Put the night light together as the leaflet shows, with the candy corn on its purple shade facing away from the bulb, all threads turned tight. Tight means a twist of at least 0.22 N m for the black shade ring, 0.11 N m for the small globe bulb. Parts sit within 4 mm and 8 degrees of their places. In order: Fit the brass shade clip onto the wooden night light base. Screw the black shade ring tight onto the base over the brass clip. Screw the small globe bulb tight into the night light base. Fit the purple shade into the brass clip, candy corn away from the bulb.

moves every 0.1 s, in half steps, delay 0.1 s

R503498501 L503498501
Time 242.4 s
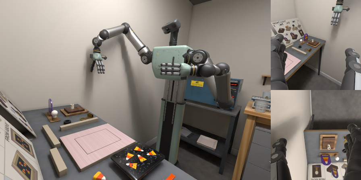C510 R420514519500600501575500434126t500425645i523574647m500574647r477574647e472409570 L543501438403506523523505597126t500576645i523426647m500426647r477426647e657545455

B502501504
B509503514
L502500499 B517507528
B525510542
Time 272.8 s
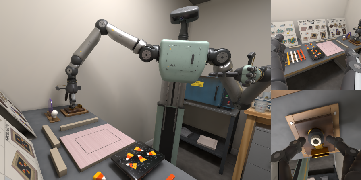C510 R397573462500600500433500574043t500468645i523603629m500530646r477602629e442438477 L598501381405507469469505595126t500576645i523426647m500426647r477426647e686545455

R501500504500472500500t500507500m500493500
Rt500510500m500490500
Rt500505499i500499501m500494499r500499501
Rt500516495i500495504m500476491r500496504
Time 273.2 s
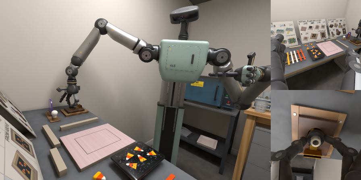C510 R397574463501600500415500552035t500473645i523603629m500525647r477602629e442438474 L597501381405507469469505595126t500576645i523426647m500426647r477426647e686545455

Rt500528487i500494505m500460478r500494505
Rt500533484i500494505m500454472r500494505
Ri500494505r500494505
R500496500498518501500t500533484i500494505m500454472r500494505
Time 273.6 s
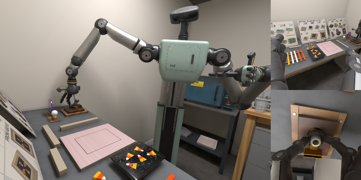C510 R397574463501600500415500553030t500475644i523597633m500523646r477597634e442438474 L597501381405507469469505595126t500576645i523426647m500426647r477426647e686545455

R500496500500550500500i500493505r500493505
R500496500500582500500i500493504
R500496500500604500500i500494504
R500496500500614500500i500493504r500497502
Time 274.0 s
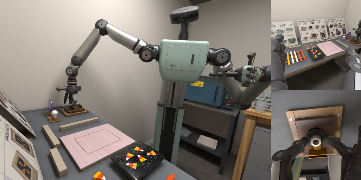C510 R397574463501600500437500578030t500476644i523589639m500523646r477590639e441439478 L598501381405507469469505595126t500576645i523426647m500426647r477426647e686545455

R500496500500618500500i500493504r500496502
R500496500500620500500i500496502
R499496503502620499500i500497501
R499496503502618499500i500498501r500496502
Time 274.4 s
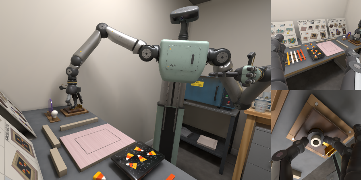C510 R398574462500600499518500598030t500476644i523582643m500523646r477585642e440441487 L597501381405507469469505595126t500576645i523426647m500426647r477426647e686545455

R501496504500618500500i500497501r500495502
R501496504500616500500
R501496504502616499500i500497501r500496502
R503496503502616499500
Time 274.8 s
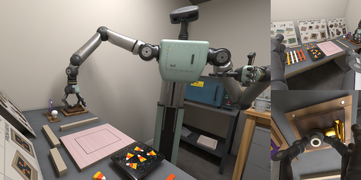C510 R397574462500600499587500548029t500476644i523579645m500523646r477581644e439445494 L597501381405507469469505595126t500576645i523426647m500426647r477426647e686545455

R503496503500616500500
R503496503500618500500
R503496503499618498500
R503498501499618498500
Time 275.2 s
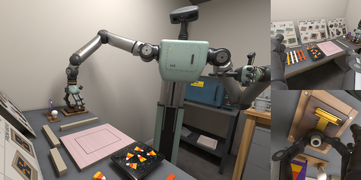C510 R397574462499600500593501464029t500476644i523578645m500523646r477579645e439449499 L597501381405507469469505595126t500576645i523426647m500426647r477426647e686545455

R504498501499616498500
R504496501499616498500
R504496501499616498500
R504496501500616500500
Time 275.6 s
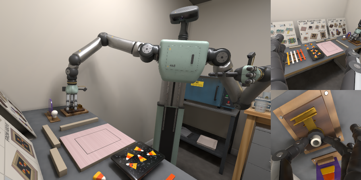C510 R397575462500600500532500405029t500476644i523578645m500523646r477579645e439452502 L597501381405507469469505595126t500576645i523426647m500426647r477426647e686545455

R504496499500616500500
R504496499499616498500
R503498497499618498500
R503496497500616500500
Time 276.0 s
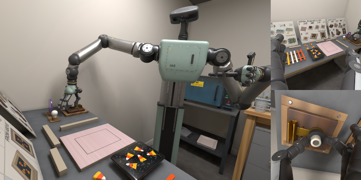C510 R397575463500600501447501415029t500476644i523578645m500523646r477579645e439455505 L597501381405507469469505595126t500576645i523426647m500426647r477426647e686545455

R501496497498616501500
R501498497498608501500
R501496497498596501500
R501496497498566501500
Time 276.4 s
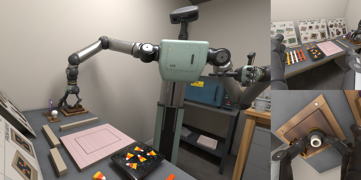C510 R397575463500600501401500484029t500476644i523578645m500523646r477579645e439458506 L598501381405507469469505595126t500576645i523426647m500426647r477426647e686545455

R501496497500530500500
R499496498500508500500
hold
R499496498498498501500
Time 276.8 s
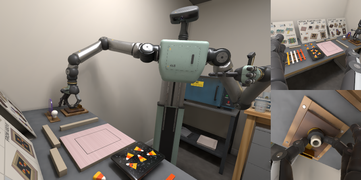C510 R398575463500600501401500515029t500476644i523578645m500523646r477579645e439459507 L597501381405507469469505595126t500576645i523426647m500426647r477426647e686545455

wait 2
Rt500517494m500474490
Rt500501500m500499500
Rt500499500m500500501
Rm500501500
R501498497t500500499
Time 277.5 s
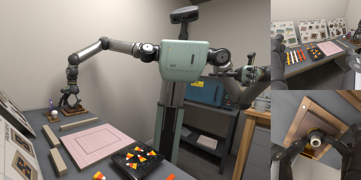C510 R397575462500600501401500515035t500473645i523578645m500525647r477579645e439459507 L598501381405507469469505595126t500576645i523426647m500426647r477426647e686545455

Rm500500499
Rt500498499m500503499
Rt500497500
hold
Rt500499500m500501500
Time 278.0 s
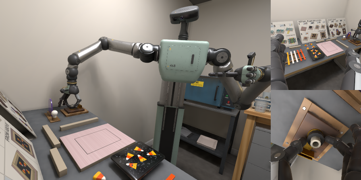C510 R397575462500600500401500514039t500471644i523578645m500527646r477579645e439459507 L597501381405507469469505595126t500576645i523426647m500426647r477426647e686545455

R501496504500482500500i500512494m500501501r500512494
R501492504500450500500t500499501i500517491m500501501r500514492
R503490501500420500500i500518489m500501501r500513492
R502494499499400503500t500499501i500512492r500509494
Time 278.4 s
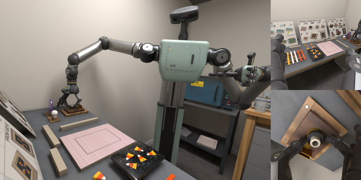C510 R397574462500600500400500497042t500470644i523588640m500529646r477588641e439458507 L597501381405507469469505595126t500576645i523426647m500426647r477426647e686545455

R503496501499390503500r500510493
R503496501501386502500i500504497r500507494
R503498501500384500500i500505496r500505495
R503498501500386500500r500504497
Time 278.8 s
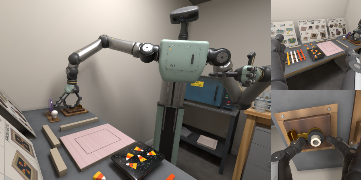C510 R397573462500600500432500426043t500469645i523599633m500530647r477599633e439455505 L598501381405507469469505595126t500576645i523426647m500426647r477426647e686545455

R503498501501388502500
R503498501499386503500
R503498503500386500500
R503496503500386500500e500490489
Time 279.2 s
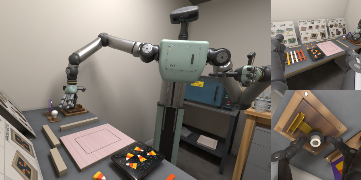C510 R397574462500600500511500401043t500469645i523602630m500530647r477603629e439452502 L597501381405507469469505595126t500576645i523426647m500426647r477426647e686545455

R503496501501386502500
R501498502499388503500
R501498504498386501500
R503496501500386500500
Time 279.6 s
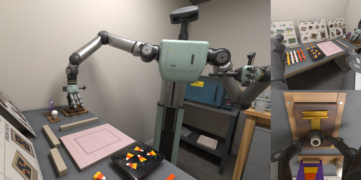C510 R397574462500600500583500444043t500469645i523602629m500530647r477602629e439449500 L597501381405507469469505595126t500576645i523426647m500426647r477426647e686545455

R503496501501386502500
R503498501499386503500
R503498503498386501500
R501498504500386500500
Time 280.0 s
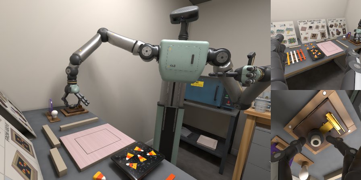C510 R397573462500600500597500526043t500469645i523602629m500530647r477602629e440445495 L597501381405507469469505595126t500576645i523426647m500426647r477426647e686545455

R501498502501386502500
R501496502499388503500
R503496501498386501500
R503498503500386500500
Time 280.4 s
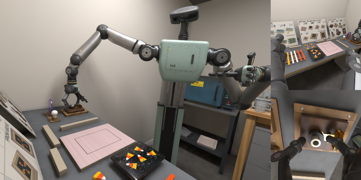C510 R397573462500600500544500590043t500469645i523602629m500530647r477602629e440442489 L597501381405507469469505595126t500576645i523426647m500426647r477426647e686545455

R501498502498386501500
R503498501498386501500
R503498501499394503500
R503502501501408502500
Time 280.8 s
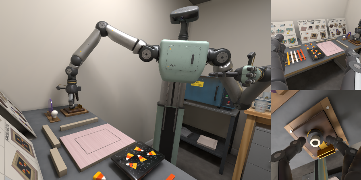C510 R397573462500600500460500592043t500469645i523602629m500530647r477602629e441439481 L597501381405507469469505595126t500576645i523426647m500426647r477426647e686545455

R501504502500436500500t500504500m500496500
R501502504500470500500t500507500m500493500
Rt500505500
Rt500505500m500495500
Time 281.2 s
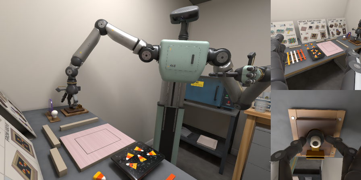C510 R397574462500600500422500562037t500471645i523602629m500527647r477602629e442439476 L598501381405507469469505595126t500576645i523426647m500426647r477426647e686545455

Rt500500499m500495500
Rt500508498i500499501m500490497r500499501
Rt500521492i500497503m500471487r500496503
Rt500532486i500494505m500457475r500494505
R503496501500518500500t500534483i500493506m500454471r500494505
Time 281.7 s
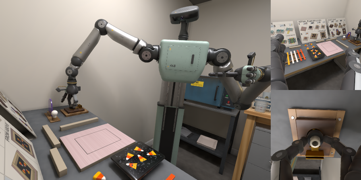C510 R397574462500600500422500562030t500474645i523602630m500522646r477601630e442439476 L597501381405507469469505595126t500576645i523426647m500426647r477426647e686545455

R503496501500550500500t500534483i500494505r500494505
R503496501500578500500i500494505r500494505
R501496502500598500500t500533484i500494504r500493505
R501496502500610500500i500495503
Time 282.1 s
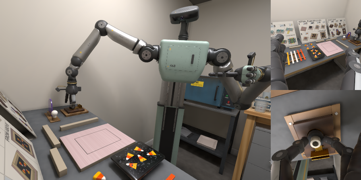C510 R397575462500600501447500585028t500476644i523594636m500522646r477594636e441439479 L597501381405507469469505595126t500576645i523426647m500426647r477426647e686545455

R503496501500614500500i500496502
R503496501500612500500i500495503r500497502
R503496501500612500500i500493504m500454471r500497502
R503496501500614500500
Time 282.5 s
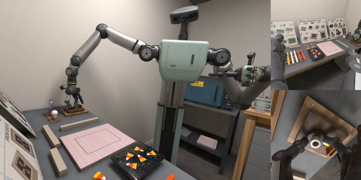C510 R397575462500600500527500596028t500476644i523588640m500522646r477589640e440442488 L597501381405507469469505595126t500576645i523426647m500426647r477426647e686545455

R502496499498614501500
R502496499498612501500i500497501
R502496499499612498500
R502496499499614498500i500497501
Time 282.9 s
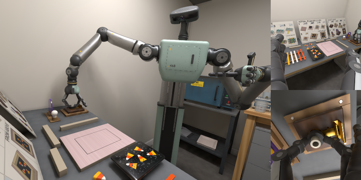C510 R397575462500600500590500543028t500476644i523582644m500522646r477586642e439446494 L597501381405507469469505595126t500576645i523426647m500426647r477426647e686545455

R503496501500614500500i500497501
R504496501500614500500
R504496501500612500500
R503496501500614500500
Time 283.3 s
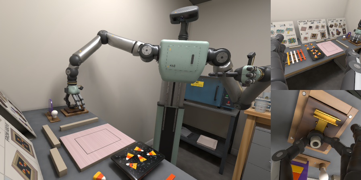C510 R397575462500600500592500461028t500476644i523578645m500522646r477586642e439450499 L597501381405507469469505595126t500576645i523426647m500426647r477426647e686545455

R503496501499614498500
R503496501499612498500
R503496501500612500500
R503496501500612500500
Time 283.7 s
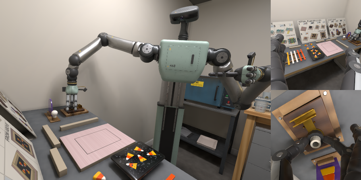C510 R397575462500600500531500405028t500476644i523578645m500522646r477586642e439453502 L597501381405507469469505595126t500576645i523426647m500426647r477426647e686545455

R503496501499614498500
R503496501499612498500
R503496501499614498500
R503496501500614500500
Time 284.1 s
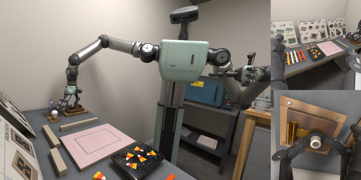C510 R397575462500600500449500414028t500476644i523578645m500522646r477586642e439456505 L597501381405507469469505595126t500576645i523426647m500426647r477426647e686545455

R503496501500614500500
R503496501500604500500
R503496501499592498500
R502496499499566498500
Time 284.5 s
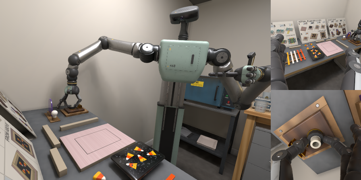C510 R397575462500600500402500479028t500476644i523578645m500522646r477586642e439458506 L597501381405507469469505595126t500576645i523426647m500426647r477426647e686545455

R502496499500530500500
hold
hold
Rt500525490m500463481
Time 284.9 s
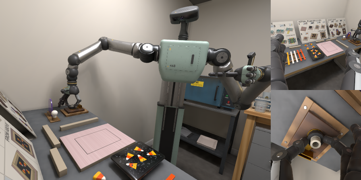C510 R397575462500600500400500509028t500476644i523578645m500522646r477586642e439459507 L597501381405507469469505595126t500576645i523426647m500426647r477426647e686545455

Rt500509498m500486496
Rt500499500m500500501
Rm500501500
Rt500500499
Rt500500499m500500499
Rt500498499m500502499
Rt500495500i500508496m500506500r500505496
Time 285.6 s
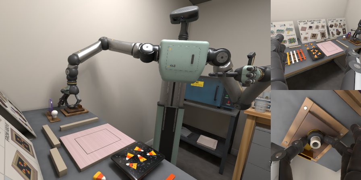C510 R397575462500600500400500509033t500473644i523578645m500524647r477586642e439459507 L597501381405507469469505595126t500576645i523426647m500426647r477426647e686545455

Rt500494500i500514493m500506500r500509494
Rt500496501i500514492r500513491
R503498503500494500500t500499501i500513491r500510492
R503494503500466500500i500512491
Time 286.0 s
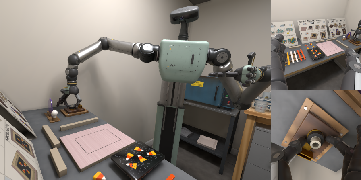C510 R397575462500600500400500509044t500468644i523590639m500529646r477595636e439459507 L598501381405507469469505595126t500576645i523426647m500426647r477426647e686545455

R503490501500434500500r500504497
R503492501500408500500r500506495
R503496503501394502500i500502498
R501498502499388503500
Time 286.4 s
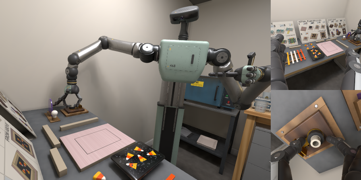C510 R397574462501600500406501465044t500468645i523601631m500530646r477598633e439457506 L597501381405507469469505595126t500576645i523426647m500426647r477426647e686545455

R501496502498384501500i500501499r500502498
R503496501500386500500
R503498501501384502500
R503498501499384503500r500502498
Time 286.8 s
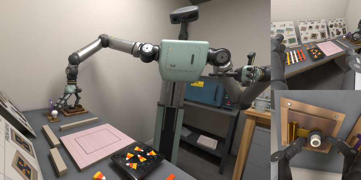C510 R397574462500600500465500406044t500468645i523602629m500530646r477601631e439454504 L597501381405507469469505595126t500576645i523426647m500426647r477426647e686545455

R503498503501386502500r500503497
R503496503501386502500
R503498503500386500500
R503498501500384500500
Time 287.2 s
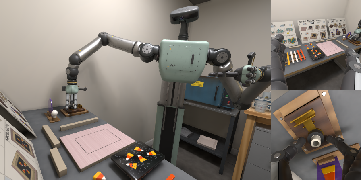C510 R397574462500600500548501413044t500468645i523602629m500530646r477601631e439451501 L598501381405507469469505595126t500576645i523426647m500426647r477426647e686545455

R501498502498386501500
R501496502498386501500e502486489
R503496501499388503500
R503502501501398502500
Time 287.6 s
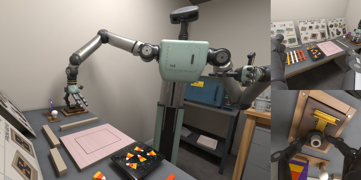C510 R397574462500600500598500480044t500468645i523602629m500530646r477600631e439448498 L597501381405507469469505595126t500576645i523426647m500426647r477426647e686545455

R503504503501418502500t500502500m500499500r500502498
R503502501498454501500t500505500m500495500
R501500502500484500500t500509500m500492500
R501498504500498500500t500505500m500490500
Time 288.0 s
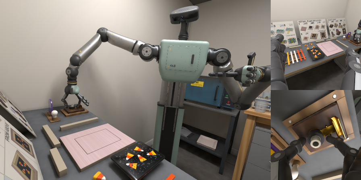C510 R397575462500600500592500539041t500470645i523602629m500529646r477600632e439446494 L597501381405507469469505595126t500576645i523426647m500426647r477426647e686545455

Rt500501500m500499500
Rt500512496i500498502m500482494r500501499
Rt500526489i500494505m500465483r500499501
Rt500535483i500494505m500454472r500496504
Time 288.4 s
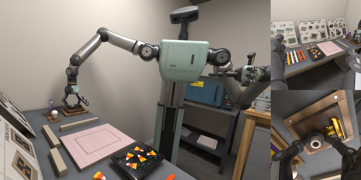C510 R397575462500600500592500540034t500473645i523602629m500525646r477599632e439446494 L598501381405507469469505595126t500576645i523426647m500426647r477426647e686545455

R503496501500506500500i500494505m500455473r500494505
R503496501500532500500i500494505m500454473r500493505
R504496501500562500500t500528488i500493505m500460480r500493505
R504496501500588500500t500527489i500493505m500461481
